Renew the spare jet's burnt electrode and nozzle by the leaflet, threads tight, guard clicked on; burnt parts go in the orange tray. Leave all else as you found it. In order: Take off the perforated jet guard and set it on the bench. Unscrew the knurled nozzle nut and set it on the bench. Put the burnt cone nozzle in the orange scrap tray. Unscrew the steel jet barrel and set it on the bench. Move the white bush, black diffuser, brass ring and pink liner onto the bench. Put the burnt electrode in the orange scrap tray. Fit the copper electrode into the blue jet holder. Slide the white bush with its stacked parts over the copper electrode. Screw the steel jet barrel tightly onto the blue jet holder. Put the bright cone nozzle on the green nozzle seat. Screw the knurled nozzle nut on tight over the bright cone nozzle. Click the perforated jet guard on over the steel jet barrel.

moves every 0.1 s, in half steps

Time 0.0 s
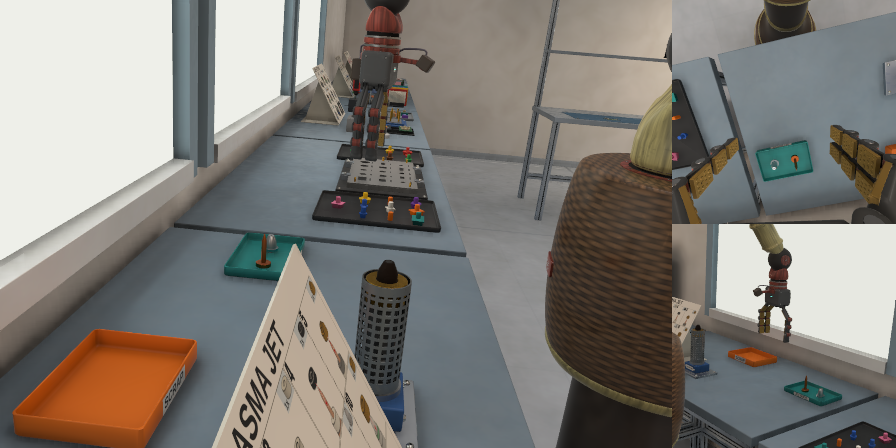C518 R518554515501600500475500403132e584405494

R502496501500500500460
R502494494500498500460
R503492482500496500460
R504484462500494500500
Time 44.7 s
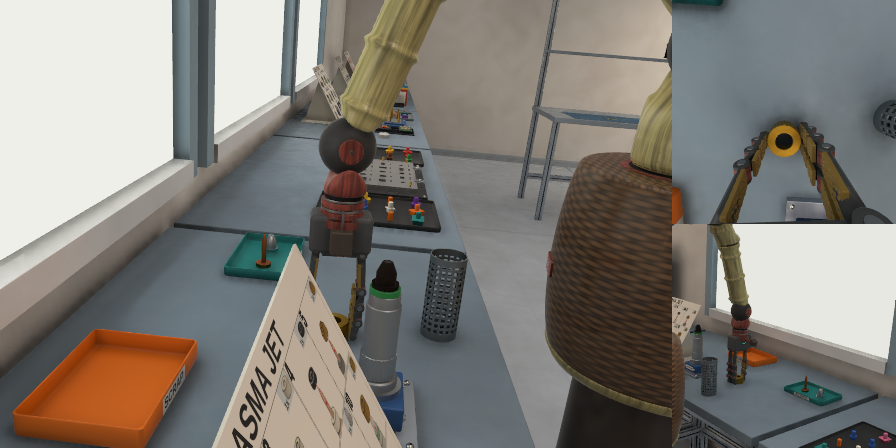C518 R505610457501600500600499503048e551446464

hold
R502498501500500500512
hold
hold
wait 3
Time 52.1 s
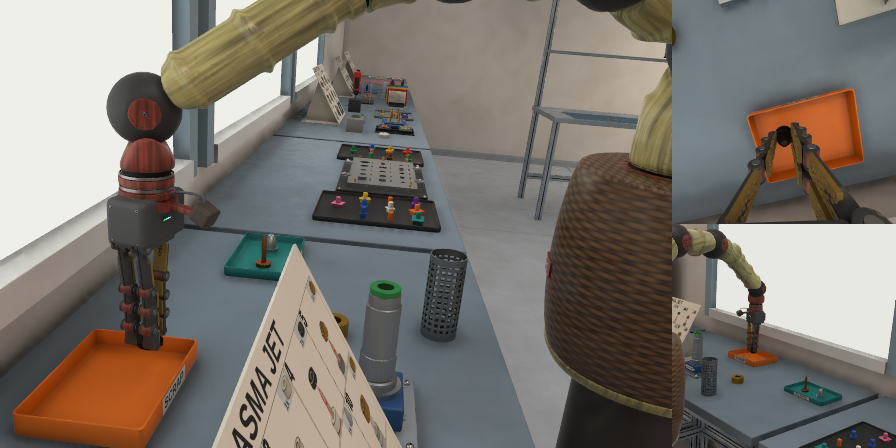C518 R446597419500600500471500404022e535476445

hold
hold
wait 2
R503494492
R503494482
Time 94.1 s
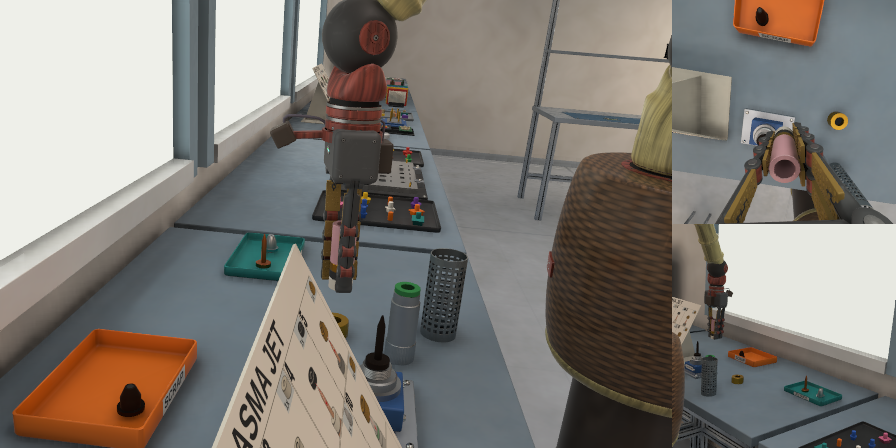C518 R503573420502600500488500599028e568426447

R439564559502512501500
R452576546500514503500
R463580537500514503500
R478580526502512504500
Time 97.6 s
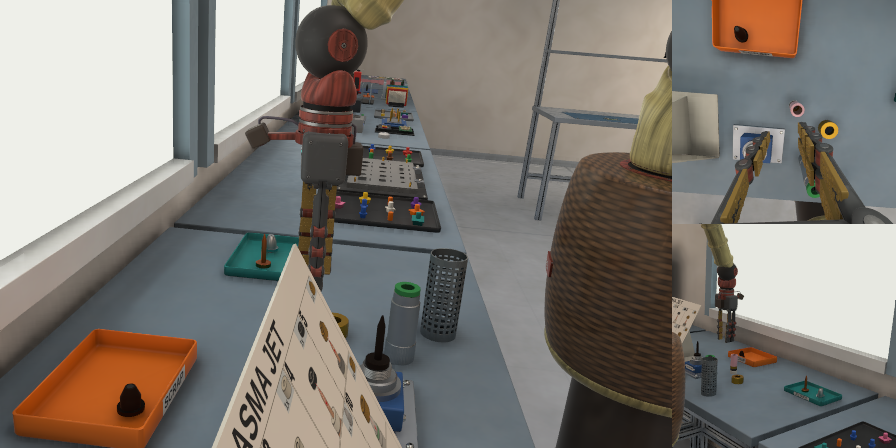C518 R499573424500600501494499600045e567426448

R592468424498490499500
R581488431500490497500
R563512448500490497500
R540536468500490497500
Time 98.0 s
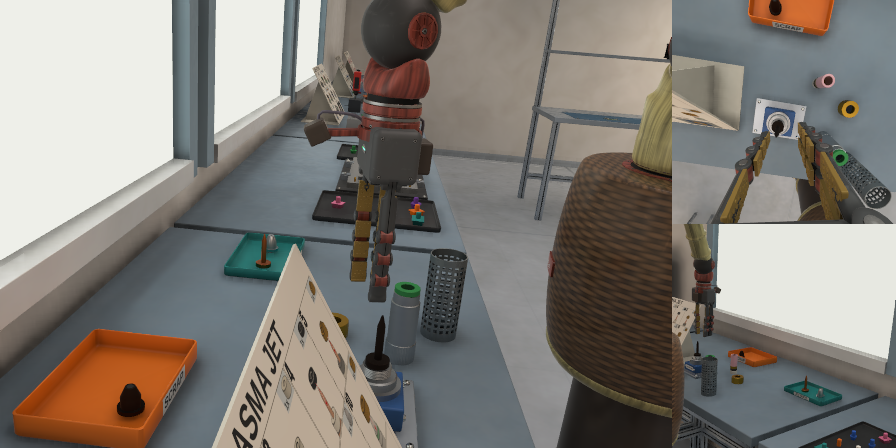C518 R516570409500600501487499599045e576421441

R521558486498492499500
R508572496498494499500
R504570501498494499500
R504560501
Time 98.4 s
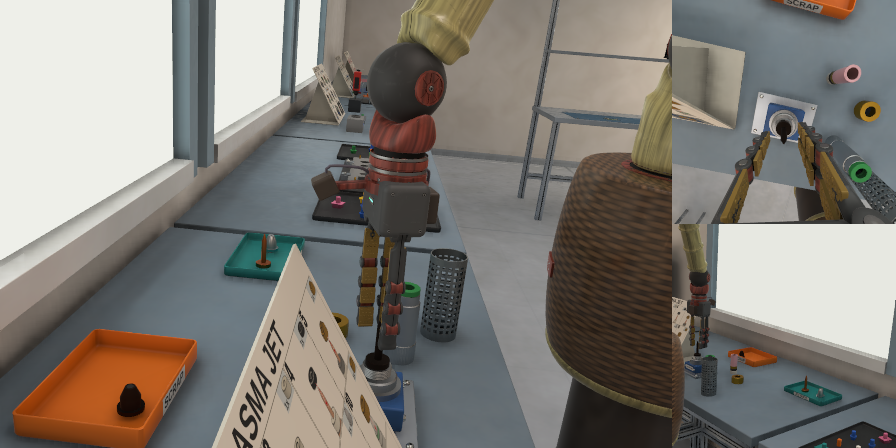C518 R518584407502600501481499598045e571430437

R504542501499498502500
R503524502
R502510501
R502502501
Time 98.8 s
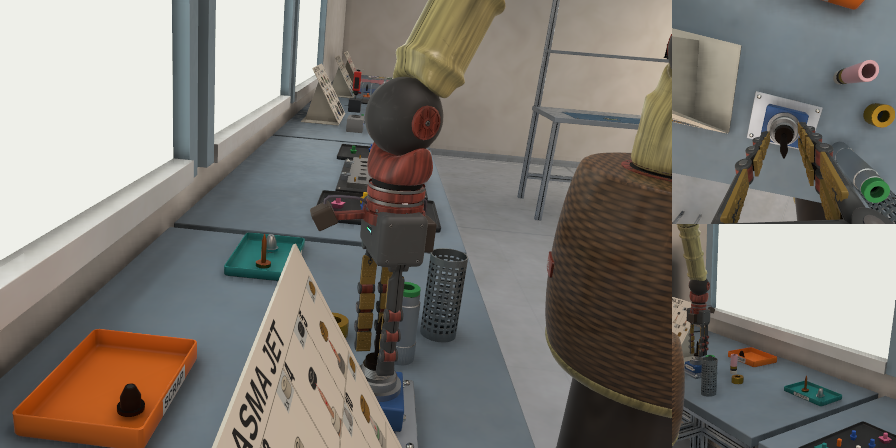C518 R518592407501600501480500598045e568434435

hold
hold
R503498502500500500460
R503498502500500500460
R502496501500500500460
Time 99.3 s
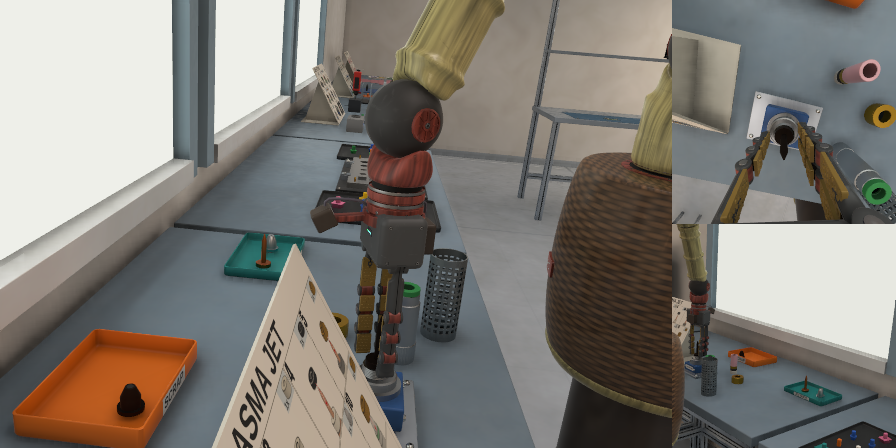C518 R518592407501600501480500598045e568434435

hold
hold
R503496502500500500460
R503496502499500502463
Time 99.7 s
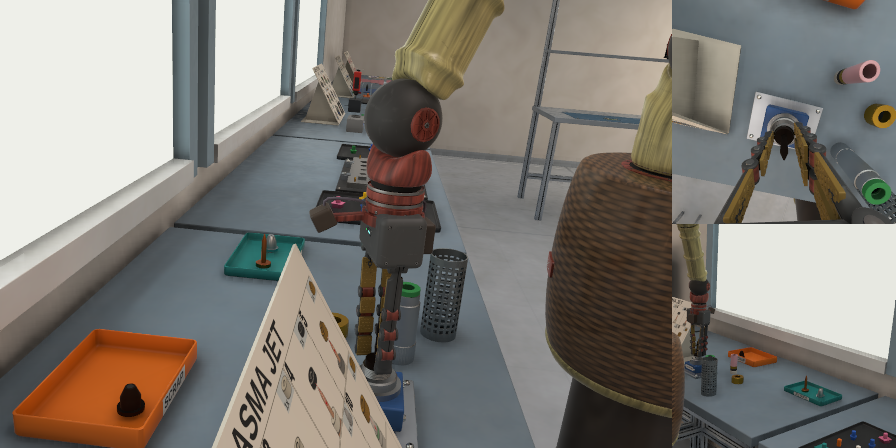C518 R518592407501600501480500598029e568434435

hold
hold
hold
R503492500
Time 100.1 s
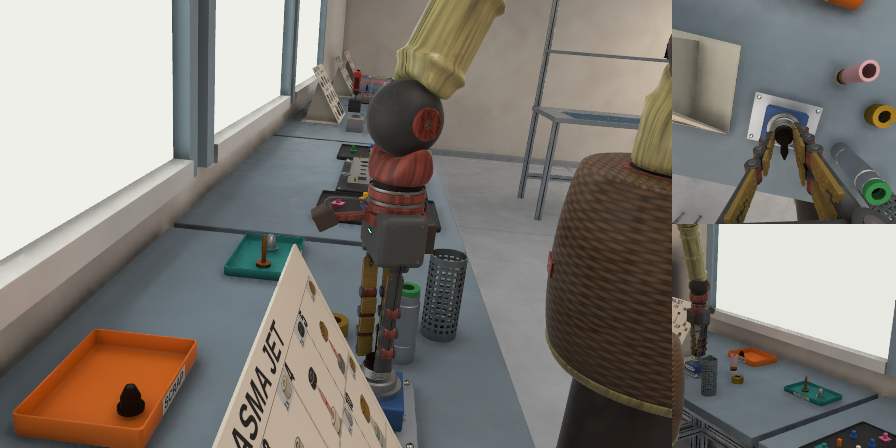C518 R518592407501600500480500598028e568434436

R503484500
R502468501
R503448502
R503436502
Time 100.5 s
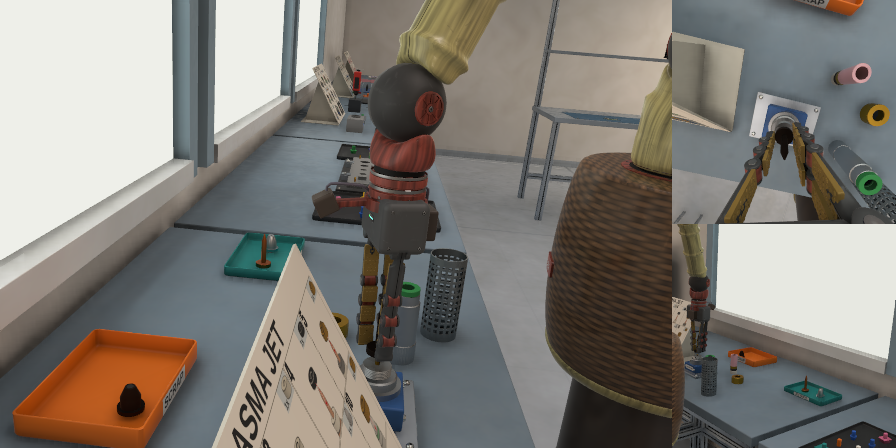C518 R518586407500600500480500598028e571430437

R503432502
R502442501
R502460501501500498500
R502478501
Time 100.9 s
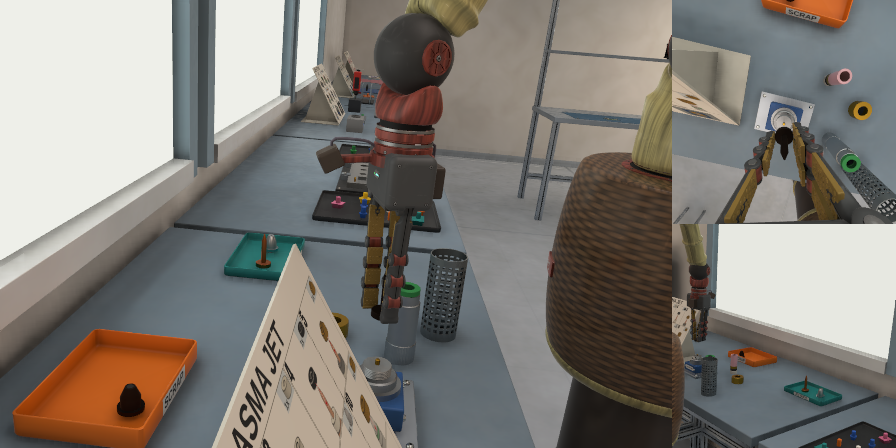C518 R518575407500600500480500598028e575423440

hold
hold
hold
R493496502
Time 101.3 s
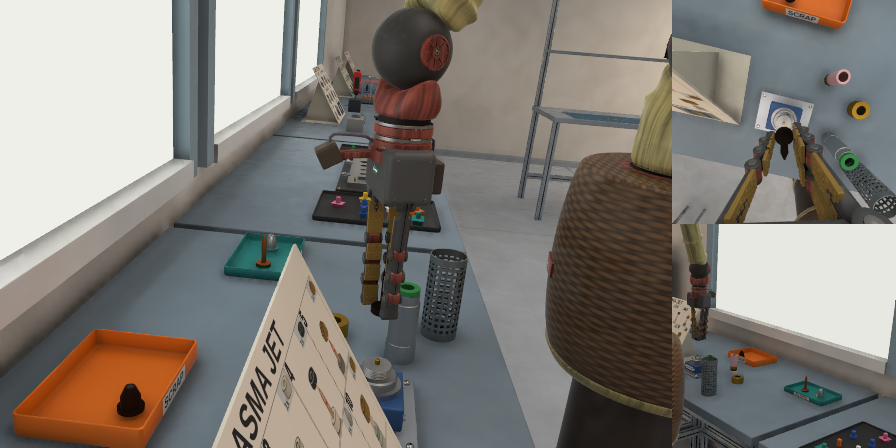C518 R518574407501600501480500598028e576423440

R478496506500502500500
R453496509500504500500
R430496512500506500500
R405498515500508500500
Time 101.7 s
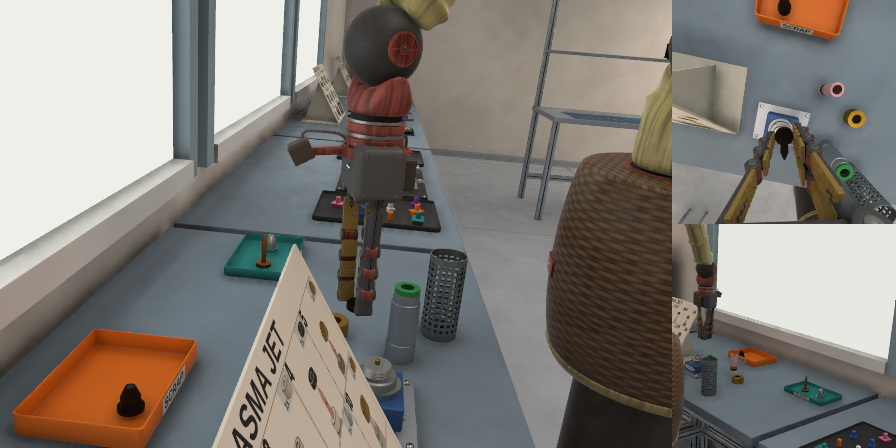C518 R509574408502600501483500599028e570426440

R386500520500510503500
R377504521500510503500
R374506522500510503500
R373512520500510503500
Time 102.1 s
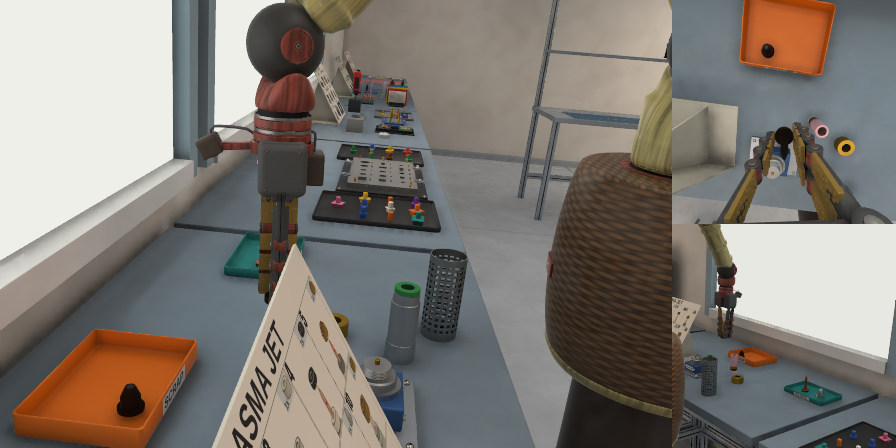C518 R486575412502600501489499599028e556438442

R376520520499510504500
R384534519499510504500
R393544518499510504500
R415554515500510503500
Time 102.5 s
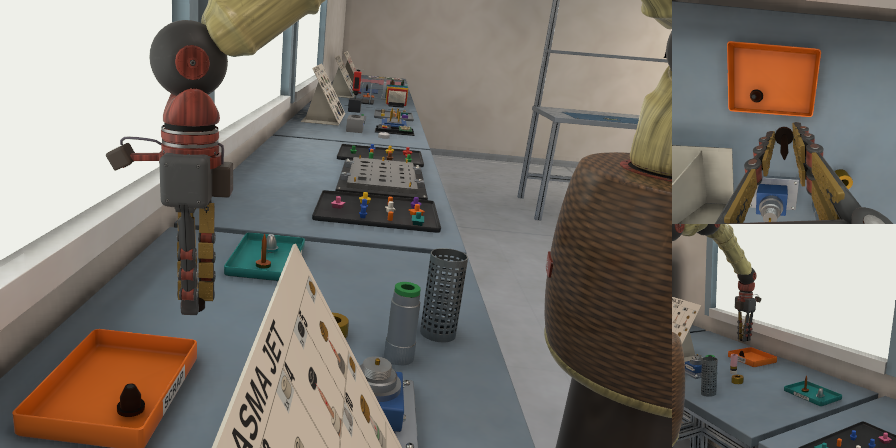C518 R457583416502600501497499600028e542458444

R439558511500508503500
R468556506499506504500
R486546502
R499530502
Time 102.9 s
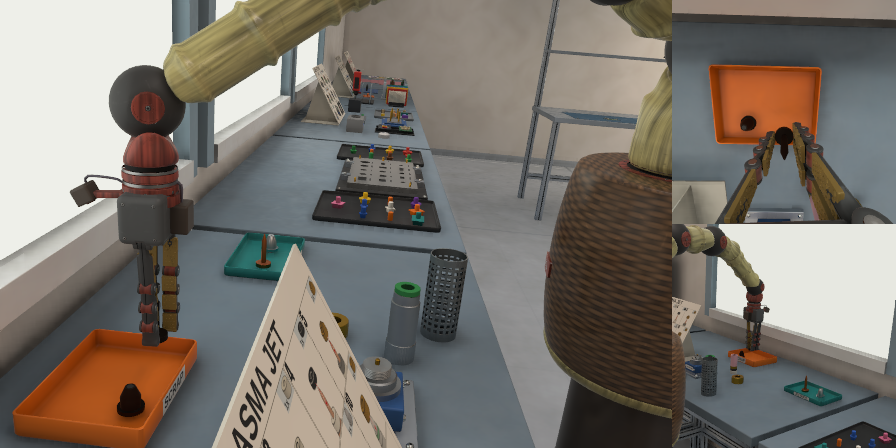C518 R447596417501600501502499600028e536474444

R502516501
R503506502
R503502502
hold
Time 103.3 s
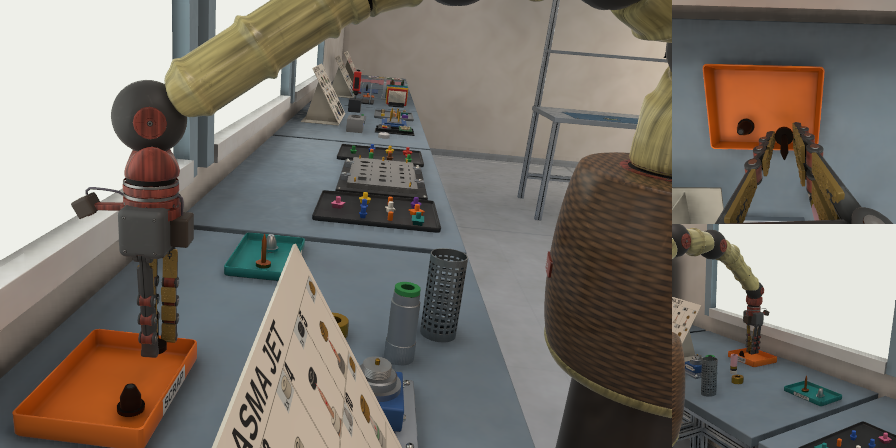C518 R447599418501600501502499600028e536477444

hold
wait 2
R504502501
R504510501
R504524501
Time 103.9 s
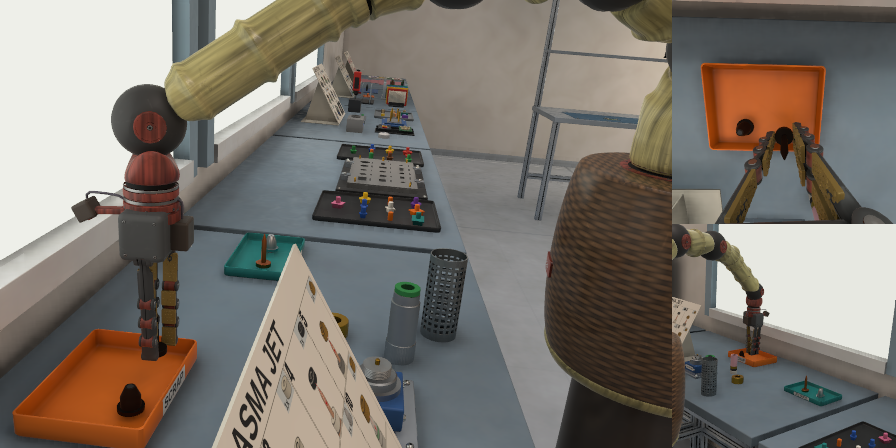C518 R447600418501600501502499600028e535478444

R502530501
R503532502
R503526502
R504516501
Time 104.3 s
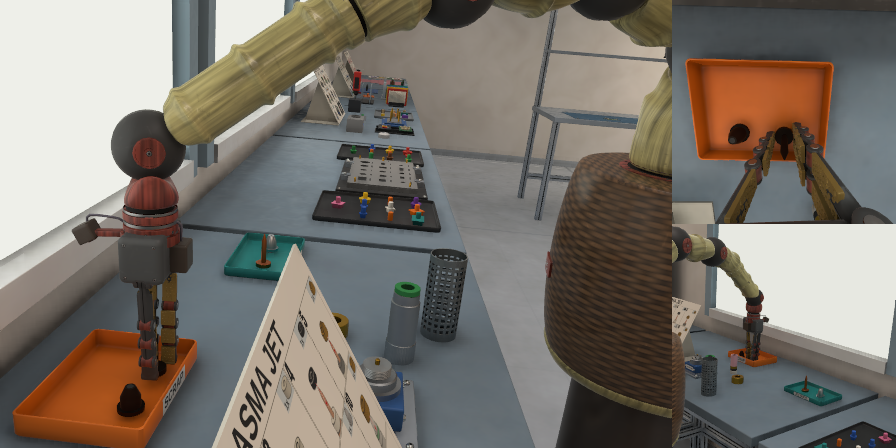C518 R447608418501600501502499600028e534484444

R504506501
R503498502
R503498502
hold
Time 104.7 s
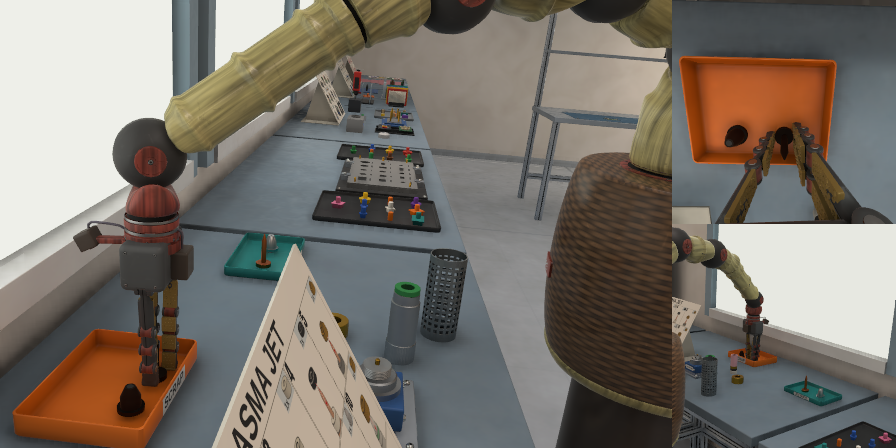C518 R447609418501600501502499600028e534485444

hold
hold
R504496501500500500519
hold
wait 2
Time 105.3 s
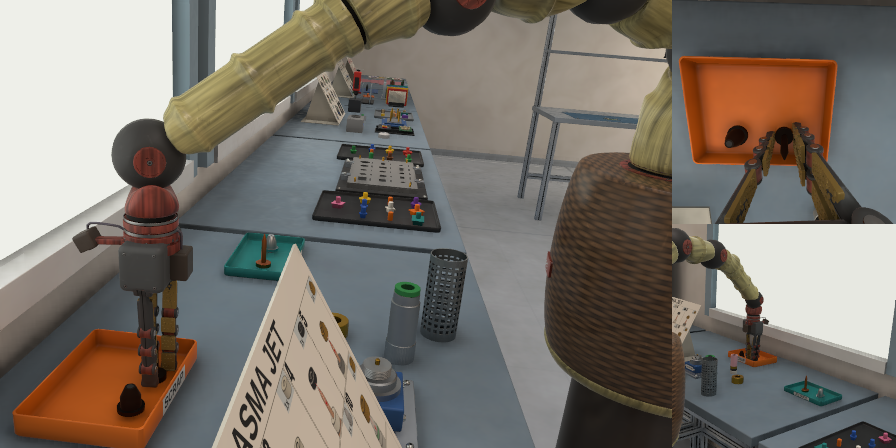C518 R447609417501600501502499600029e534486444

hold
hold
hold
hold
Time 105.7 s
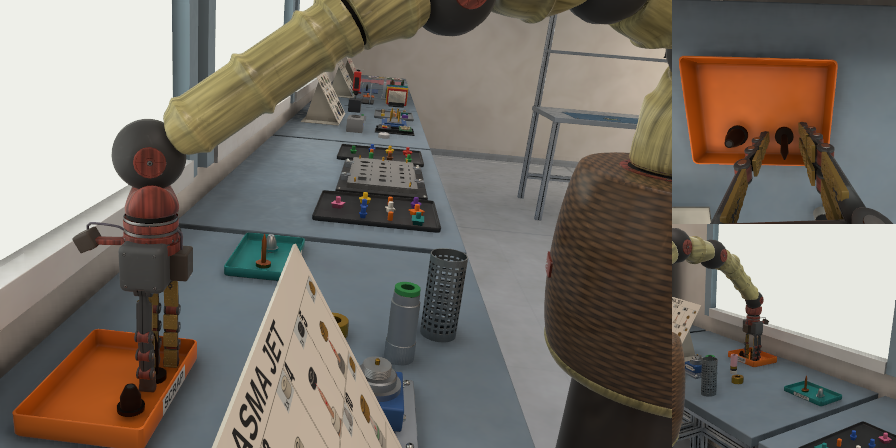C518 R447609417501600501502499600047e534486444

R503494502
R503484502
R503470502
R504444501500502500500
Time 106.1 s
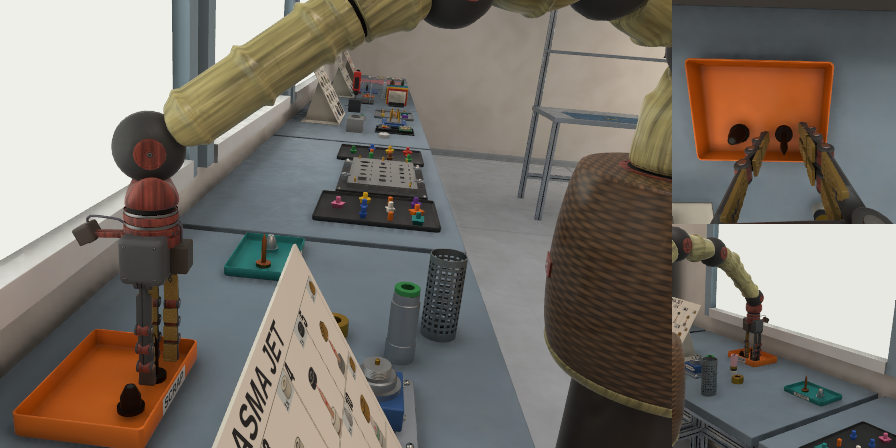C518 R447606418501600501502499600047e534484444

R504424501
R505410504500504500500
R505408509500508500500
R510416536500510500500
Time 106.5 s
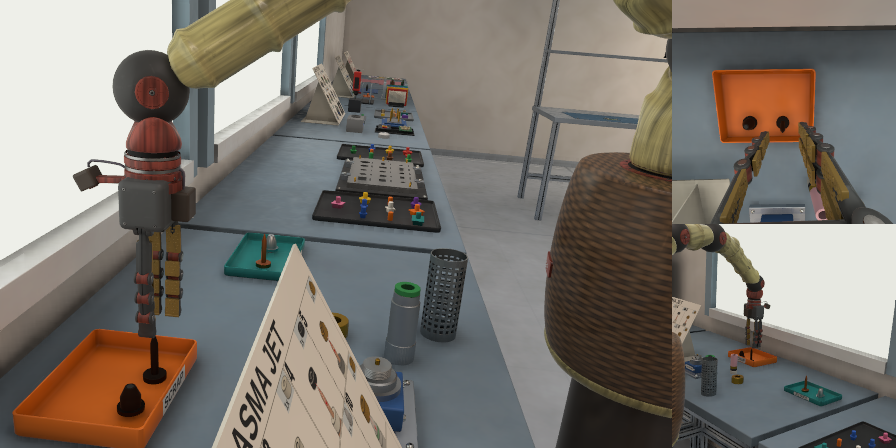C518 R448588419500600501507499600047e537470445

R518428565500512497500
R525442598500516497500
R529452616500518500500
R533464627500518500500
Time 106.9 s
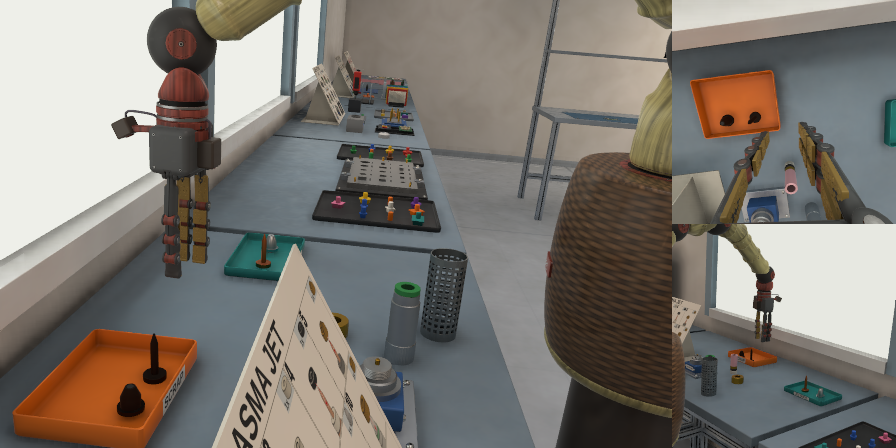C518 R452577440500600500518500598047e541454455

R535474631501518498500
R535482631501520498500
R532486631501520498500
R534492633501520498500
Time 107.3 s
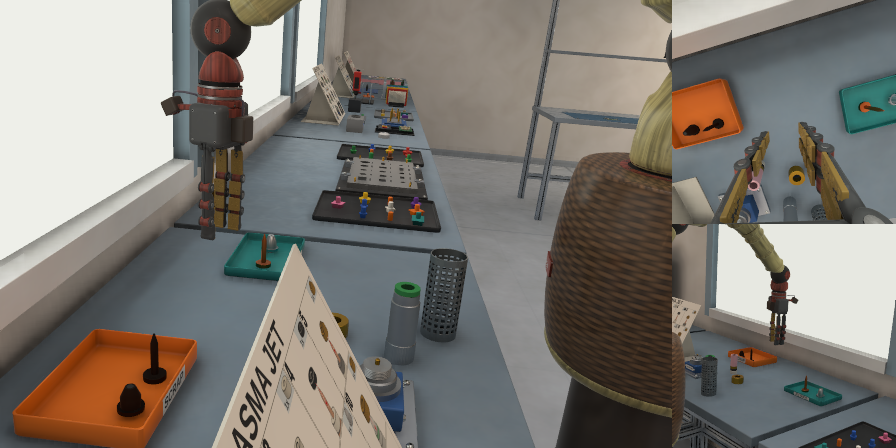C518 R458575464500600500530500595047e545444470

R534498633501520498500
R535504631501520498500
R534506630500518500500
R533514627502516501500
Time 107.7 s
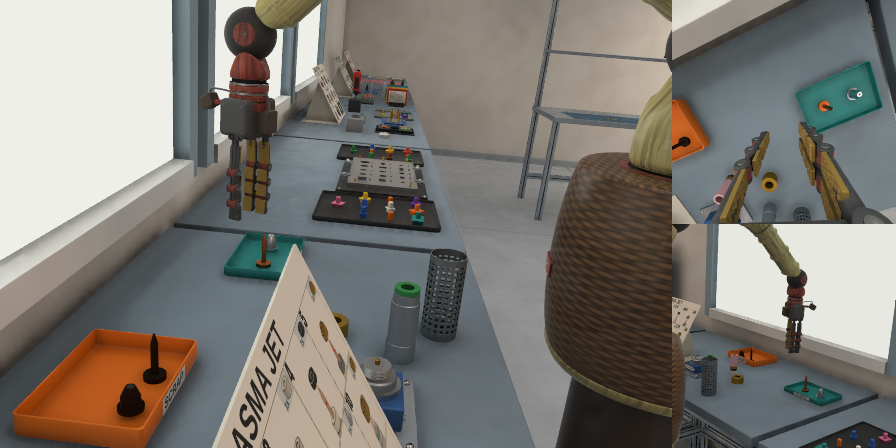C518 R466576495501600499545501589047e548441484

R533522621503516500500
R528530605503514500500
R522534586501510498500
R516538558501506498500
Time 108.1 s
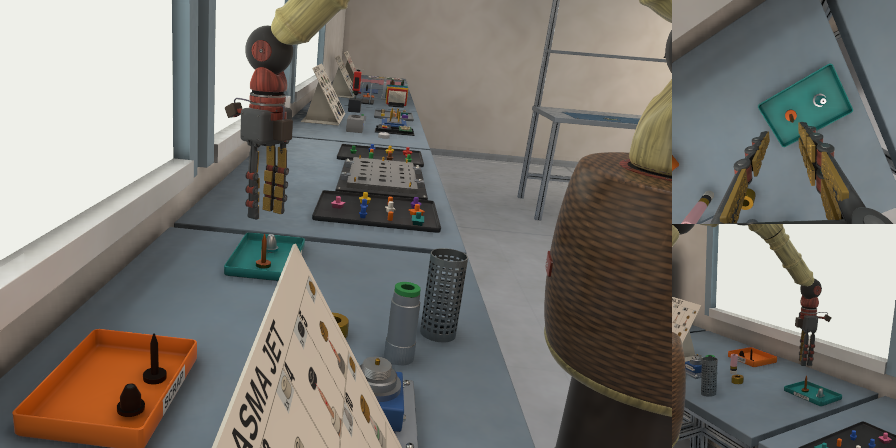C518 R471583515502600499553500585047e549444496

R510540536502504501500
R505530516
R505518504
R503506500
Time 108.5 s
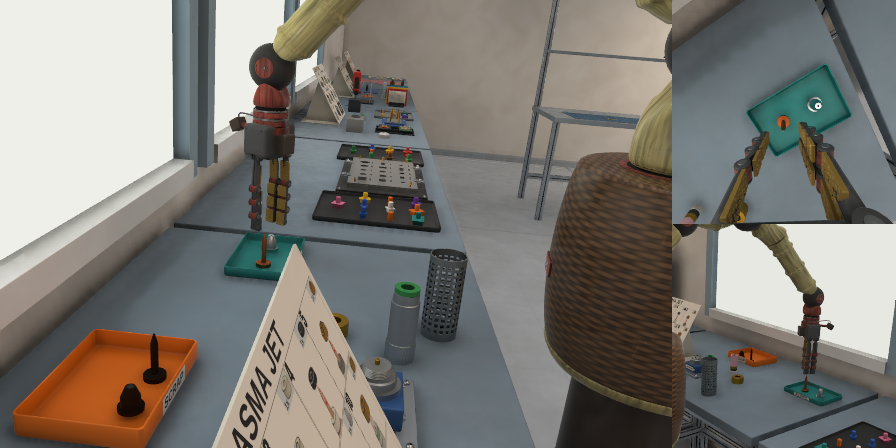C518 R472590519501600500554500584047e547449499

hold
R503498500
hold
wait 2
R499508502500500500494
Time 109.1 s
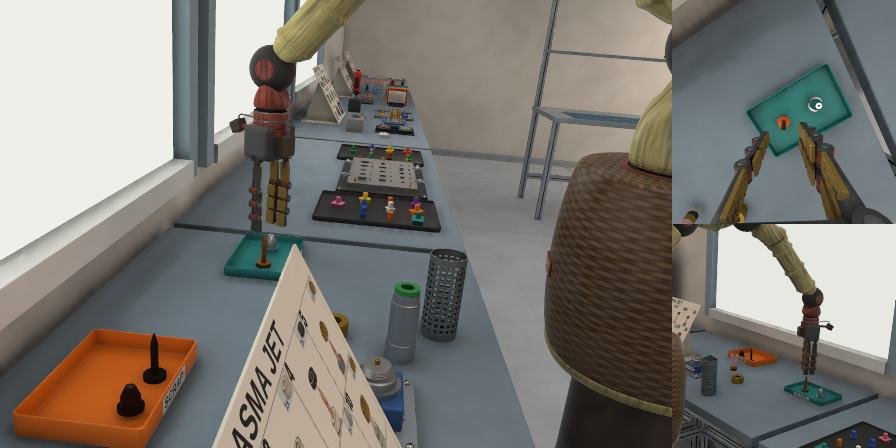C518 R472590518501600500554500584047e547449499

R496522502
R499548502
R502564501
R504566501
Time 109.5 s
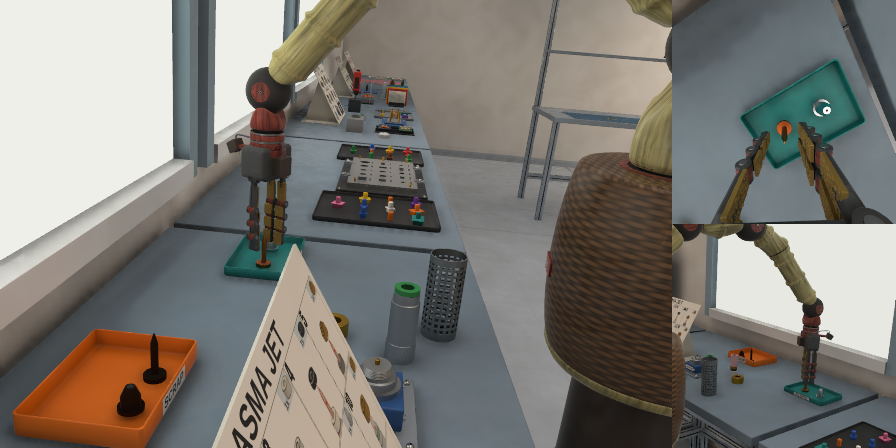C518 R471601518502600500554499584042e544456500

R502554501
R502536501
R504522501
R502506501
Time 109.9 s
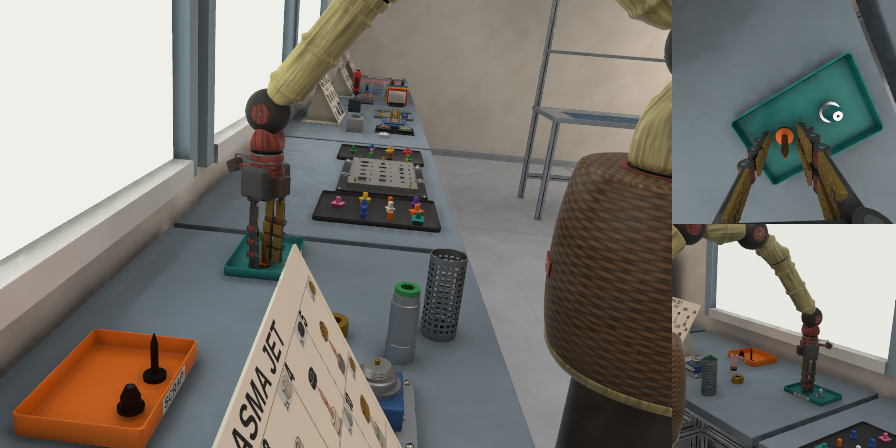C518 R471609519501600500554499584041e541463501

hold
R502498501
hold
hold
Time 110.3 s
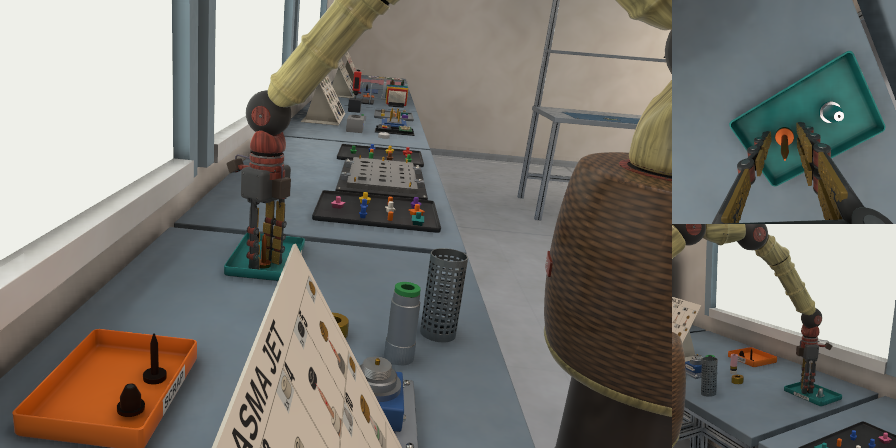C518 R471610519501600500554499584041e541464501

hold
R503494500500500500460
hold
hold
R503498502
